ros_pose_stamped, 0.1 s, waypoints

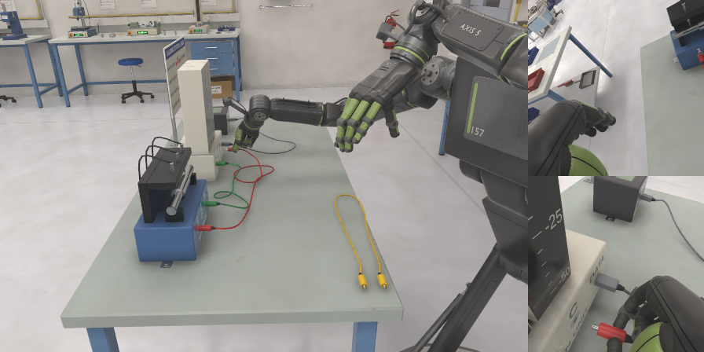R 445 -718 919, 44 -9 -89, -40 -91 -10, 2, tips 18 34 106, 19 58 108, 6 45 63, -11 43 56, -22 42 51. L 427 -11 1188, 0 0 -100, -100 0 0, 96, tips 15 12 123, 21 -106 124, 4 -106 125, -13 -107 122, -28 -104 102. Base. Camera 885 579 1446, -36 -84 -41, -91 40 -3
right_pose: {position: {x: 0.4450, y: -0.7185, z: 0.9193}, orientation: {x: -0.949, y: 0.214, z: -0.230, w: 0.002}}
right_gripper: {position: 0.0021}
right_thumb: {thumb_x: 0.0177, thumb_y: 0.0341, thumb_z: 0.1059}
right_index: {index_x: 0.0185, index_y: 0.0576, index_z: 0.1078}
right_middle: {middle_x: 0.0062, middle_y: 0.0448, middle_z: 0.0627}
right_ring: {ring_x: -0.0105, ring_y: 0.0431, ring_z: 0.0557}
right_little: {little_x: -0.0221, little_y: 0.0417, little_z: 0.0510}
left_pose: {position: {x: 0.4267, y: -0.0114, z: 1.1880}, orientation: {x: 0.707, y: -0.707, z: -0.001, w: 0.000}}
left_gripper: {position: 0.0960}
left_thumb: {thumb_x: 0.0150, thumb_y: 0.0120, thumb_z: 0.1231}
left_index: {index_x: 0.0211, index_y: -0.1056, index_z: 0.1242}
left_middle: {middle_x: 0.0040, middle_y: -0.1062, middle_z: 0.1253}
left_ring: {ring_x: -0.0126, ring_y: -0.1069, ring_z: 0.1215}
left_little: {little_x: -0.0281, little_y: -0.1044, little_z: 0.1022}
base: {forward: 0.0000, left: 0.0000, turn_left: 0.000}

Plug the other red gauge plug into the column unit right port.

right_pose: {position: {x: 0.4450, y: -0.7186, z: 0.9195}, orientation: {x: -0.950, y: 0.214, z: -0.230, w: 0.002}}
right_gripper: {position: 0.0000}
right_thumb: {thumb_x: 0.0182, thumb_y: 0.0384, thumb_z: 0.1036}
right_index: {index_x: 0.0196, index_y: 0.0507, index_z: 0.1040}
right_middle: {middle_x: 0.0062, middle_y: 0.0445, middle_z: 0.0633}
right_ring: {ring_x: -0.0103, ring_y: 0.0426, ring_z: 0.0559}
right_little: {little_x: -0.0217, little_y: 0.0417, little_z: 0.0510}
left_pose: {position: {x: 0.4274, y: -0.0106, z: 1.1878}, orientation: {x: 0.707, y: -0.707, z: -0.001, w: 0.000}}
base: {forward: 0.0001, left: -0.0001, turn_left: 0.000}
